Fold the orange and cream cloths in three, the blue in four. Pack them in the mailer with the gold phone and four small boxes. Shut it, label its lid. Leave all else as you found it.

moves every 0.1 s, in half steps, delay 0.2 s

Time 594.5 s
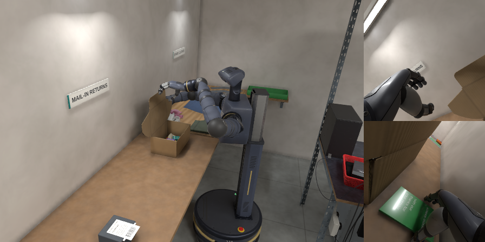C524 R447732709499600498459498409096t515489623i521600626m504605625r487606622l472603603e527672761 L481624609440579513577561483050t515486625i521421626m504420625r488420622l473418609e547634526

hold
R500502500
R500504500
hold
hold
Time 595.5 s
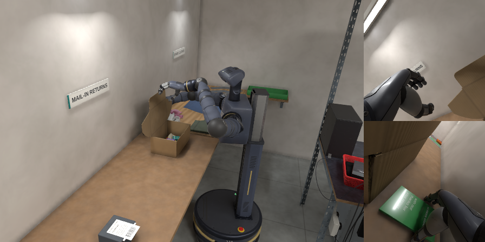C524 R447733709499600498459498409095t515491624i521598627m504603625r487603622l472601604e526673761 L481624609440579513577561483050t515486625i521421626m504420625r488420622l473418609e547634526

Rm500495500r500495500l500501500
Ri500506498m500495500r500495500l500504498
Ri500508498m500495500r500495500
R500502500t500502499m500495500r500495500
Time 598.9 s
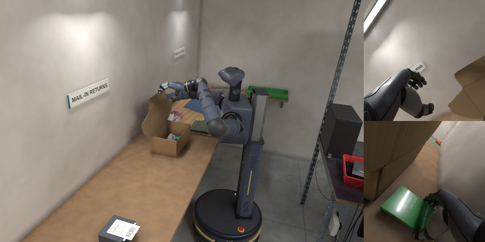C524 R449726714499600498459498409076t516502625i521595627m504591625r488591621l472603603e530670765 L481624609440579513577561483050t515486625i521421626m504420625r488420622l473418609e547634526

R513484538
R513486538500502498500e518488518
R513486538
R513484538
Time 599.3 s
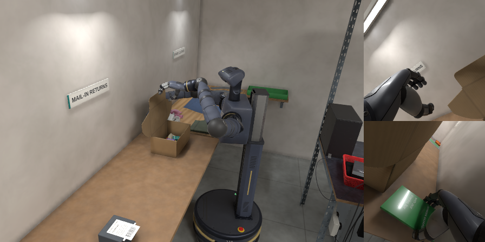C524 R451723723499600498458498409076t516502625i521595627m504591625r488591621l472603603e534668769 L481624609440579513577561483050t515486625i521421626m504420625r488420622l473418609e547634526

R515486538
R515484538
R517482544
R519480548
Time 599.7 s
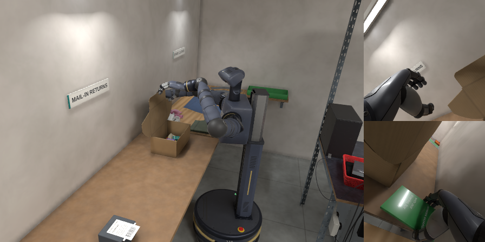C524 R454720731499600498458498409076t516502625i521595627m504591625r488591621l472603603e538667773 L481624609440579513577561483050t515486625i521421626m504420625r488420622l473418609e547634526

R521478552
R521478552e524488518
R519478552e522486516
R521478552
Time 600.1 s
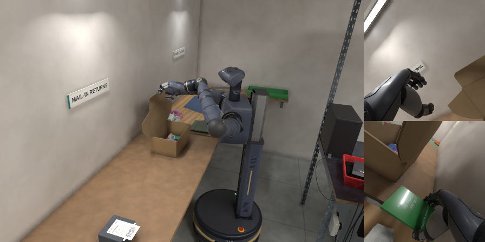C524 R458716741499600498458498409076t516502625i521595627m504591625r488591621l472603603e542667776 L481624609440579513577561483050t515486625i521421626m504420625r488420622l473418609e547634526

R521478552
R521478552
R521478552
R523478546
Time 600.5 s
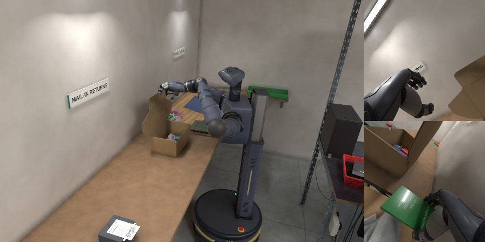C524 R463711753499600498458498409076t516502625i521595627m504591625r488591621l472603603e549664780 L481624609440579513577561483050t515486625i521421626m504420625r488420622l473418609e547634526

R537478525
R552478503500504500500
R562476493
R564476491500504498500e562488521
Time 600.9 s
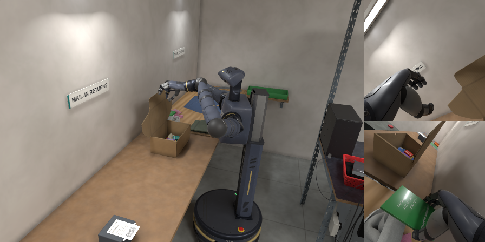C524 R471706759499600498457498410076t516502625i521595627m504591625r488591621l472603603e557663784 L481624609440579513577561483050t515486625i521421626m504420625r488420622l473418609e547634526

R562478491500504498500t498511500r499497500
R560478491500506500500
R560480493
R560478491500504500500
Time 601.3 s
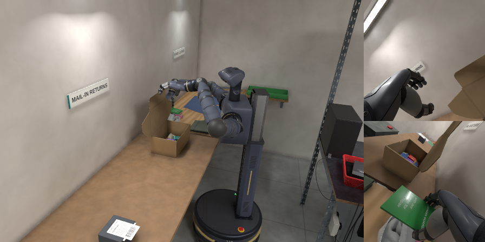C524 R484701757499600498454498411076t515502624i521595627m504591625r487591621l472603603e571662788 L481624609440579513577561483050t515486625i521421626m504420625r488420622l473418609e547634526

R556482483500504498500
R552488475500504498500
R547490471500504498500
R547488471498506500500
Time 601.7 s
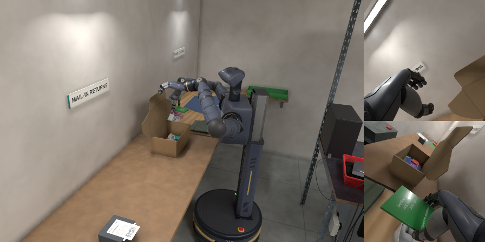C524 R497698754499600499451499413076t515502624i521595627m504591625r487591621l472603603e582663790 L481624609440579513577561483050t515486625i521421626m504420625r488420622l473418609e547634526

R547488473498506500500
R549490473
R547490471500504500500
R543490469500506500500
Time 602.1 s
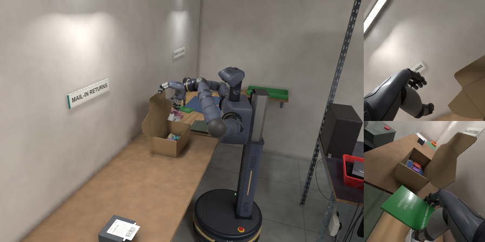C524 R507695748499600498448498415076t515502624i521595627m504591625r487591621l472603603e592664790 L481624609440579513577561483050t515486625i521421626m504420625r488420622l473418609e547634526

R523492458500508498500
R499496444500510498500
R487498436498512500500
R485498434498514500500
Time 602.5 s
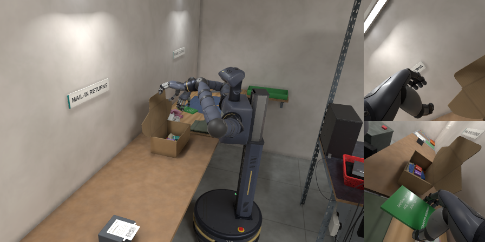C524 R512694738499600499443499418076t515502624i521595627m504591625r487591621l472603603e594664790 L482624609440579513577561483050t515486625i521421626m504420625r488420622l473418609e547634526

R489498434500512500500
R489498436500512500500
R489498436500512500500
R487498436498514500500e454484495
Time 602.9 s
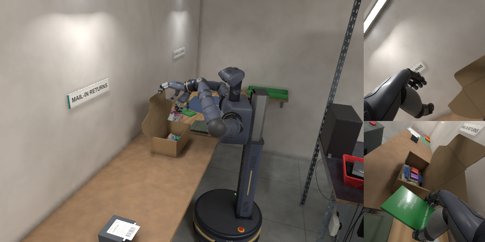C524 R509693724499600499435499424076t515502624i521595627m504591625r487591621l472603603e586663790 L481624609440579513577561483050t515486625i521421626m504420625r488420622l473418609e547634526

R487498436498514500500
R487498438500514500500
R485500442500516500500
R481498446500522502500
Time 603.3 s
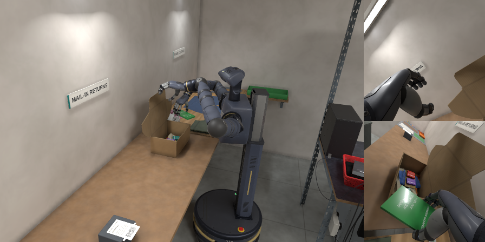C524 R507693712499600498429498430076t515502624i521595627m504591625r487591621l472603603e578660790 L481624609440579513577561483050t515486625i521421626m504420625r488420622l473418609e547634526

R481500448500524502500
R481500448500524500500
R479500448498524500500
R479500448498524500500t497511500r501497500
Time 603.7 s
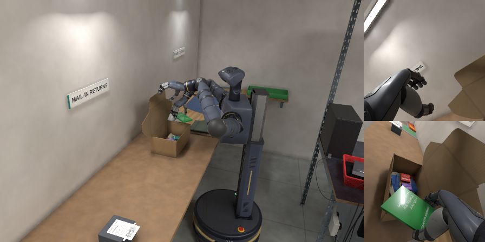C524 R502693699499600499417498444076t515502624i521595627m504591625r487591621l472603603e560656785 L481624609440579513577561483050t515486625i521421626m504420625r488420622l473418609e547634526

R479500448500524500500
R479500448500524500500
R479500448500526500500e431476449
R481502452500524500500e439476449
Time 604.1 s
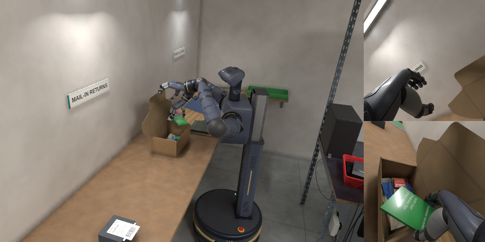C524 R498693688499600499408498460076t514501624i521595627m504591625r487591621l472603603e544653776 L481624609440579513577561483050t515486625i521421626m504420625r488420622l473418609e547634526

R489500470500514500500
Rt500511501
hold
R502500502500500502500
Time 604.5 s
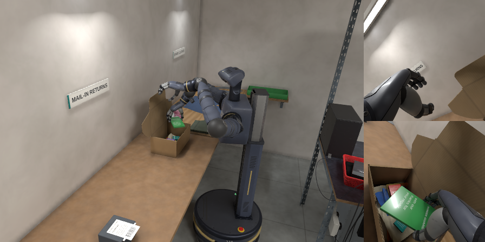C524 R495693681499600499404499470076t514501624i521595627m504591625r488591621l472603603e535649769 L481624609440579513577561483050t515486625i521421626m504420625r488420622l473418609e547634526

R500500500
hold
R498500498500502500500
R494502484500512500500
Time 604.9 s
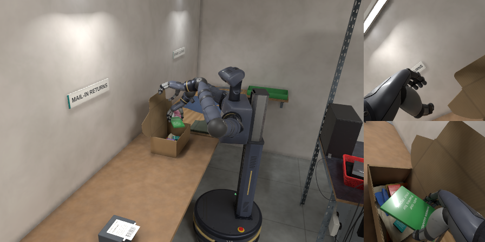C524 R495693681498600499404498471076t515501625i521595627m504591625r488591621l472603603e535649769 L481624609440579513577561483050t515486625i521421626m504420625r488420622l473418609e547634526

R487506466500522498500
R483506456500526498500
R483506454500526500500
R483504456500526500500
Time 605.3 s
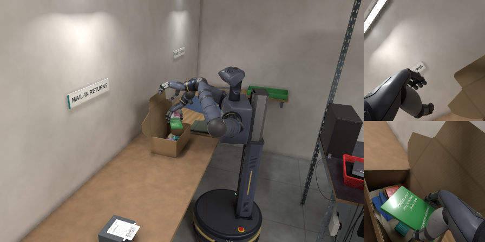C524 R493694677499600499402499481076t515501625i521595627m504591625r488591621l472603603e531648764 L481624609440579513577561483050t515486625i521421626m504420625r488420622l473418609e547634526

R483504458500528500500
R485506458500528500500
R485508458500526500500e467490431
R487516468500520500500e477492448
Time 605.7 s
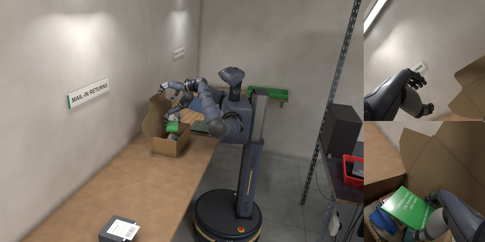C524 R489696666499600500400499504076t515501625i521595627m504591625r488591621l472603603e518646746 L481624609440579513577561483050t515486625i521421626m504420625r488420622l473418609e547634526

R494524480500516500500e483504464
R496528488500514500500
R496528490500512502500t500511500r499497501
R498532494500508502500
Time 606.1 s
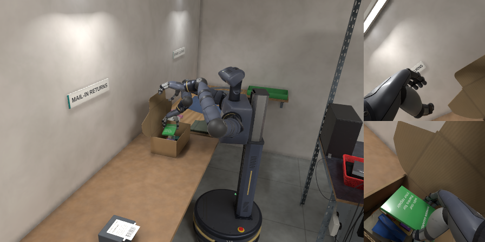C524 R487700661499600500402499518076t515501625i521595627m504591625r488591621l472603603e514646737 L481624609440579513577561483050t515486625i521421626m504420625r488420622l473418609e547634526

R500538498500504500500
R500540500500502500500m501492500r500498500
R502540500500502500500
R502540500
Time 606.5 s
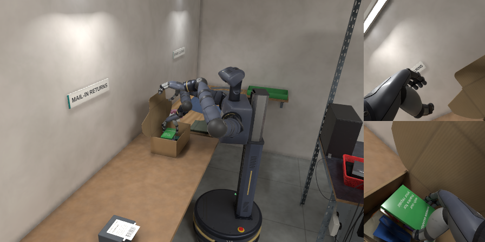C524 R486708660498600500403498522076t516502624i521595627m504591625r487591622l472603603e512651735 L481624609440579513577561483050t515486625i521421626m504420625r488420622l473418609e547634526

R500538500
R500532500
R500524500e498508496
R500520500
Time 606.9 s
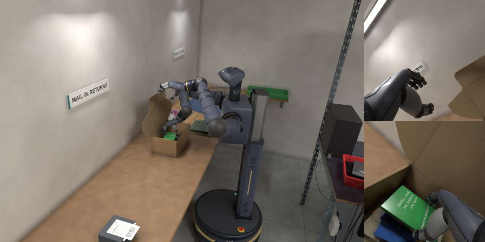C524 R487716660499600500403499523076t516502624i521595627m504591626r487591622l472603603e511656734 L481624609440579513577561483050t515486625i521421626m504420625r488420622l473418609e547634526

R500518502500502500500
R500520502
R500518500
R500510500
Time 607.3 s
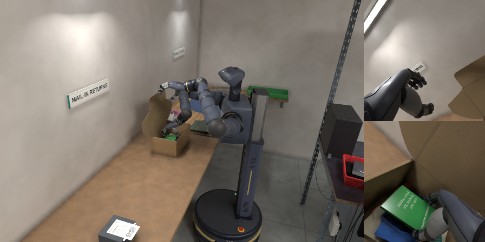C524 R487720660499600500403499523076t516502624i521595627m504591626r487591622l472603603e511657734 L481624609440579513577561483050t515486625i521421626m504420625r488420622l473418609e547634526

Rt498510500
R502500500
hold
Rt498508501m500494500r500499500
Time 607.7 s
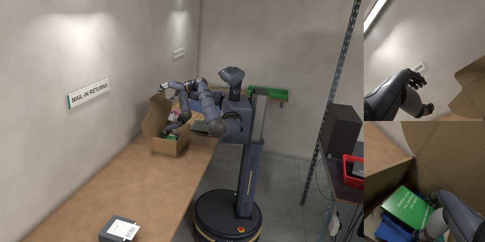C524 R487722660499600500403499523076t516502624i521595627m504591626r487591622l472603603e511659733 L481624609440579513577561483050t515486625i521421626m504420625r488420622l473418609e547634526

Rt500503500m500498500
Rt500499500i500501500m500501500r500501500
Rt501498500i500502500m500502500r500502500
Rt500497500i500504499m500503500r500504500
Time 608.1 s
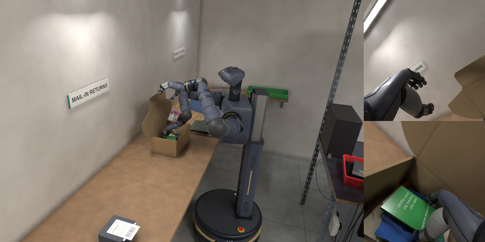C524 R487722660499600500403499523077t515501624i521595627m504592626r487592622l472603603e511659733 L481624609440579513577561483050t515486625i521421626m504420625r488420622l473418609e547634526

Rt500496500m500504500r500505500
Rt500492500i500505499m500509500r500509500l500501499
Ri500508498
Rt500496500i500507498
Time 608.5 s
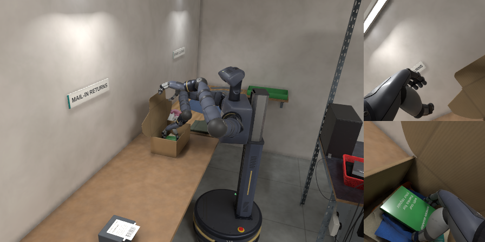C524 R487722660499600500403499523084t515497624i521595627m504595626r487596622l472603603e511659733 L481624609440579513577561483050t515486625i521421626m504420625r488420622l473418609e547634526

Ri500503499r501502500l500500501
Rl500497502
hold
Rl500498501
